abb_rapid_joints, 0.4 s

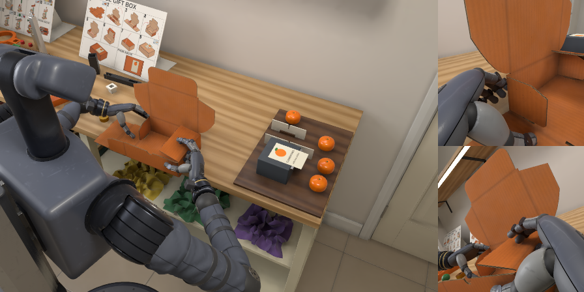R joints 28 30 -68 94 29 19 71, 455 85 876, -7 98 -16, 88 14 46, 75, tips 15 2 124, 24 92 125, 6 92 125, -10 40 66, -22 39 60. L joints 1 33 12 88 98 -65 -34, 500 306 827, 10 -71 -70, -89 25 -38, 74, tips 25 -6 125, 20 -98 125, 4 -92 125, -12 -89 122, -27 -90 109. Torso joints 673. Base. Camera -170 -604 1815, 56 45 -70, 64 -77 2
T_ROB_R: MoveAbsJ [28.4,30.0,-68.5,94.2,29.1,18.9,70.6], vmax, fine, tool0;
T_ROB_R: g_MoveTo 74.7;
T_ROB_R: Set_thumb [14.7,2.3,124.3];
T_ROB_R: Set_index [24.2,92.2,125.2];
T_ROB_R: Set_middle [6.2,91.8,125.2];
T_ROB_R: Set_ring [-9.9,40.1,66.2];
T_ROB_R: Set_little [-21.6,39.3,60.1];
T_ROB_L: MoveAbsJ [0.9,33.3,12.0,87.7,98.5,-64.9,-33.9], vmax, fine, tool0;
T_ROB_L: g_MoveTo 73.8;
T_ROB_L: Set_thumb [24.7,-6.4,125.1];
T_ROB_L: Set_index [19.8,-98.0,125.0];
T_ROB_L: Set_middle [4.3,-92.4,125.1];
T_ROB_L: Set_ring [-12.5,-89.1,121.8];
T_ROB_L: Set_little [-27.1,-90.3,108.8];
Set_torso [672.8];
Set_base [0.0,0.0,0.0];

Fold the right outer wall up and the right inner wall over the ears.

T_ROB_R: MoveAbsJ [28.5,31.1,-65.8,100.6,28.9,2.1,67.0], vmax, fine, tool0;
T_ROB_R: g_MoveTo 70.6;
T_ROB_R: Set_thumb [13.8,5.8,124.6];
T_ROB_R: Set_index [24.2,92.0,125.3];
T_ROB_R: Set_middle [5.1,90.1,125.1];
T_ROB_R: Set_little [-20.7,38.5,59.8];
T_ROB_L: MoveAbsJ [0.8,32.7,11.7,86.8,98.3,-64.9,-35.5], vmax, fine, tool0;
T_ROB_L: g_MoveTo 78.1;
T_ROB_L: Set_thumb [15.0,-0.4,124.1];
T_ROB_L: Set_index [21.4,-93.5,125.8];
T_ROB_L: Set_middle [4.3,-92.6,125.1];
T_ROB_L: Set_ring [-12.5,-88.9,121.8];
T_ROB_L: Set_little [-27.1,-90.2,109.0];
Set_base [-0.1,0.0,0.0];
